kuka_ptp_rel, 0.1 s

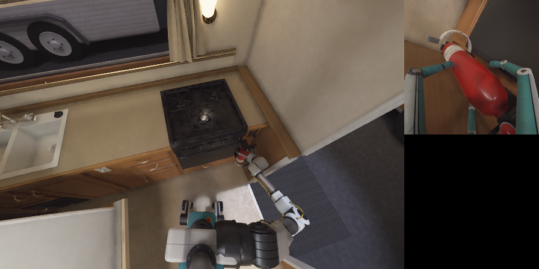R joints 17 49 -40 92 35 -36 18, 623 -355 513, 55 17 -82, 78 23 58, 103, tips 0 -58 199, 49 29 199, -51 29 199. Torso joints 253. Base. Head 2 62. Camera 151 -7 1758, 47 2 -88, 4 -100 -1

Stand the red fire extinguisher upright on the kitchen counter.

PTP_REL {A1 0.06, A2 -0.05, A3 -0.04, A4 -0.10, A5 0.03, A6 0.02, A7 -0.05}
GRIP(60.5)
SET_thumb({thumb_x 0.0, thumb_y -1.8, thumb_z 0.0})
SET_index({index_x 3.2, index_y 1.9, index_z 0.0})
